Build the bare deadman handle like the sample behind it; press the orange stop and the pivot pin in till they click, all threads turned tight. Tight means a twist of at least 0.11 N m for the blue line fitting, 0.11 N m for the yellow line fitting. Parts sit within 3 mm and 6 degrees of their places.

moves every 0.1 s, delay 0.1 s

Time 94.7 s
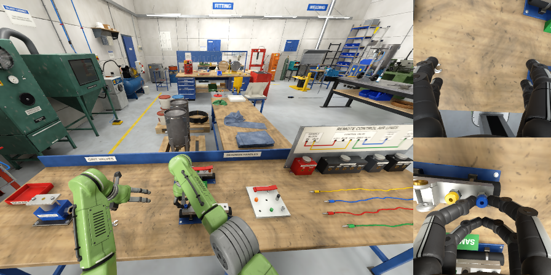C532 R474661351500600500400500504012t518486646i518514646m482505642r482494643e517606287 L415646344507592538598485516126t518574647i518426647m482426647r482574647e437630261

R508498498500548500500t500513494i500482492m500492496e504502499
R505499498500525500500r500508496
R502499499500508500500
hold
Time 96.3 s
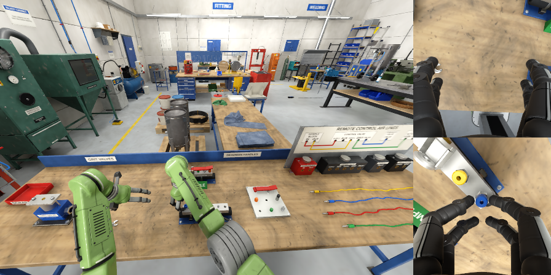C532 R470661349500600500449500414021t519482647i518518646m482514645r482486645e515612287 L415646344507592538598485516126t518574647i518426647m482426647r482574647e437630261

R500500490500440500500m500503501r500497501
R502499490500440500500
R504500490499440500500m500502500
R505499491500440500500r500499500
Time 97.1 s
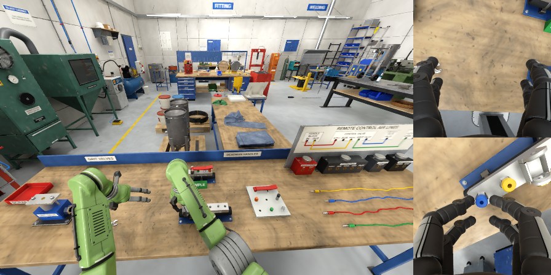C532 R472660343500600500592500461021t519482647i518519647m482519646r482481647e516621284 L415645344507592538598485516126t518574647i518426647m482426647r482574647e437629261

R503499499500486500500
hold
R501499499500500500500
Rt500503500i500497500m500498500r500503500
Rt500505500i500495500m500496500r500505500
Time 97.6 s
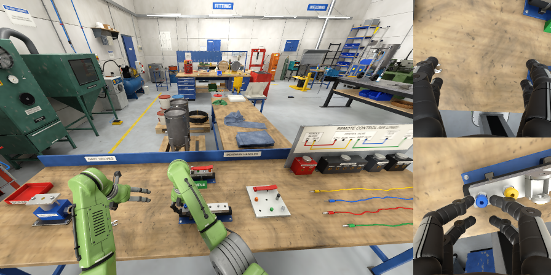C532 R473660342500600500598500482021t519482647i518519647m482519646r482481647e516623284 L415645344507592538598485516126t518574647i518426647m482426647r482574647e437629261

Rm500495500r500505500
Rt500501500i500499500m500499500r500501500
Rt500507497i500490496m500492497r500509496
Rt500513494i500482492m500484493r500517492
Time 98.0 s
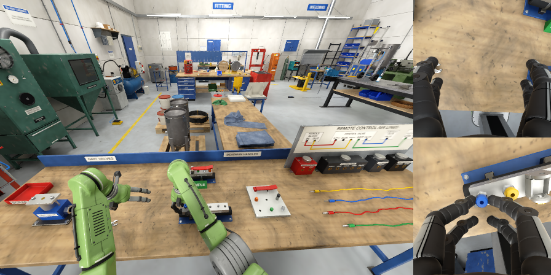C532 R473660342500600500598500482016t519484647i518516647m482515646r482486647e516623284 L415645344507592538598485516126t518574647i518426647m482426647r482574647e437629261

Rt500515493i500479490m500482491r500519491
R501499499500501500500t500516493i500478490m500486493
R500499499500506500500t500515494i500479491m500488495r500511495
R498498500500526500500
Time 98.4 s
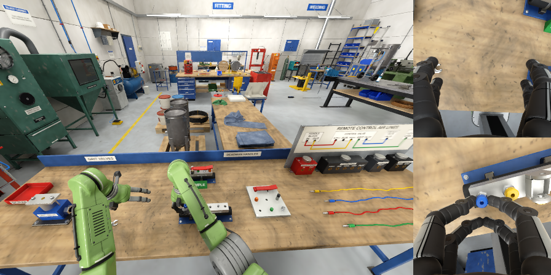C532 R473661342500600500598500481012t519486646i518514646m482506643r482495642e516623284 L415645344507592538598485516126t518574647i518426647m482426647r482574647e437629261

R495498502500546500500i500480491m500489495
R494499504500558500500t500514494i500481492m500490496r500509496
R495499505501560500500t500513495i500483493m500492497r500508497
R496499507501561500500t500511495i500485494m500494497r500506497
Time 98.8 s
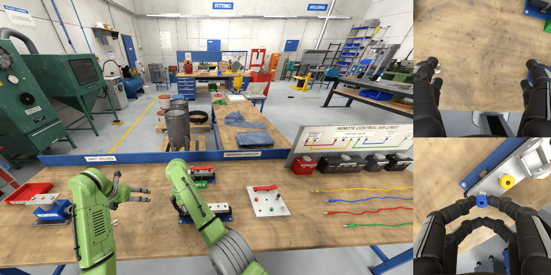C532 R471661343500600499575499433012t519486646i518514646m482506643r482495643e515619284 L415645344507592538598485516126t518574647i518426647m482426647r482574647e437629261

R498499508500560500500t500510496i500486495m500495498r500505498
R500499508500561500500t500509496i500487495m500496498r500504498
R502499508501561500500t500508497i500488496m500497499r500503499
R504499508501560500500i500489496m500498499r500502499
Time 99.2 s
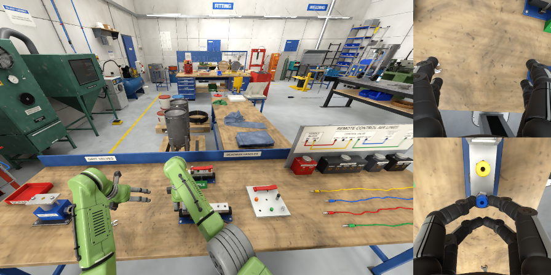C532 R470661347500600499498499400013t518486646i518515646m482507644r482495643e514613286 L415645344507592538598485516126t518574647i518426647m482426647r482574647e437629261

R505499507500560501500
R507499506500561501500e503491504
R508499505500561500500t500507497i500490496m500498499r500502499e503494502
R509499503500560500500 Le499502503
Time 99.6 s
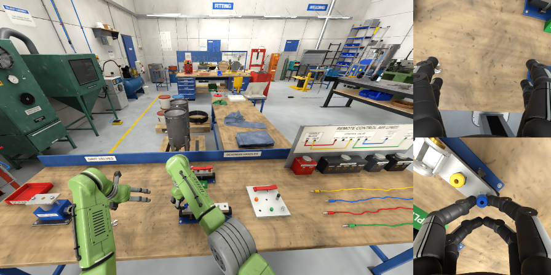C532 R471661350500600500417499444013t518486646i518515647m482507644r482494643e516608288 L415645344507592538598485516126t518574647i518426647m482426647r482574647e437629261

R510499501500560500500
R510499499500560500500
R510499498500557500500t500509497i500488496m500496499r500503499e505495497
R507499498500537500500i500487495m500496498r500504498e503500498
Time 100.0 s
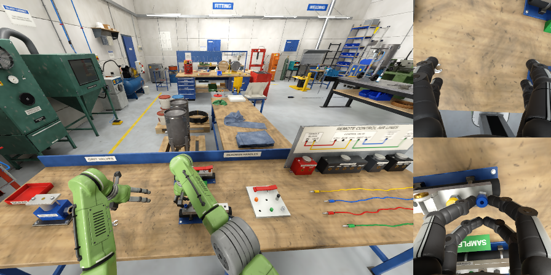C532 R475661351500600500403500525013t518485646i518515646m482508644r482494643e518606286 L415646344507592538598486516126t518574647i518426647m482426647r482574647e437630261

R503499498500515500500t500510496m500495498e500502500
Rt500509496i500488495m500497498
Rt500508497i499489496m500498499r500502499
Rt500506498i500492497m500499499r500501500
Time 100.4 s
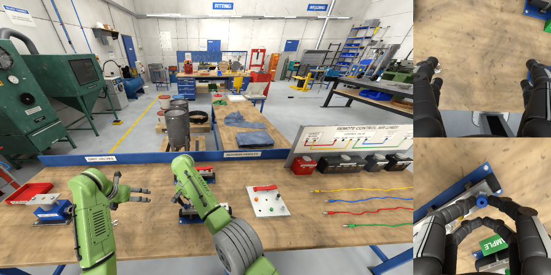C532 R476661351500600500411500546013t518486647i518515646m482507644r482494643e518606286 L415645344507592538598485516126t518574647i518426647m482426647r482574647e437630262

R501498499500499500500t500502499i500497499m500499500
R500499500500494500500t500499500i500501500m500500501r500499500
R498499501500477500500i500501500m500501500
R495499501500458500500t500499500i500502500m500502500r500498500
R493499499500447500500t500498500i500502500m500503500r500497500
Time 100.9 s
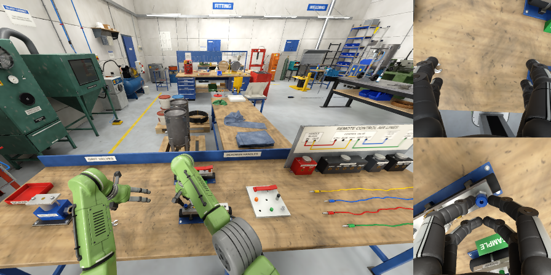C532 R475661351500600500406500534016t518484647i518516647m482508644r482493644e518606287 L415645344507592538598485516126t518574647i518426647m482426647r482574647e437630262

R492499498501444500500t500497500i500503500m500503500r500497500
R493500496500445500500i500501500m500504501r500495501
R494500495500445500500m500505502r500493502
R495499494500445501500m500506502r500493502
